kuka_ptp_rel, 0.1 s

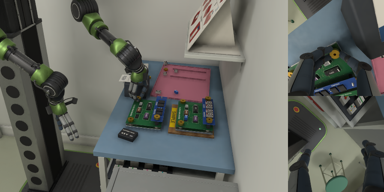R joints 1 -37 91 19 -71 31, 147 -205 783, 26 -13 -96, 70 -65 28, 126, tips 0 -75 146, 12 74 147, -12 74 147. L joints -40 4 71 -39 -80 -77, 415 27 845, -2 -2 -100, 59 81 -3, 15, tips 0 16 145, 12 -17 146, -12 -17 146. Torso joints 827. Base. Camera 600 -1062 1503, -13 85 -51, 99 15 2

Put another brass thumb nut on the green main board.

L: PTP_REL {A1 0.48, A2 -1.88, A3 2.13, A4 0.27, A5 7.02, A6 -9.50}
L: GRIP(0.5)
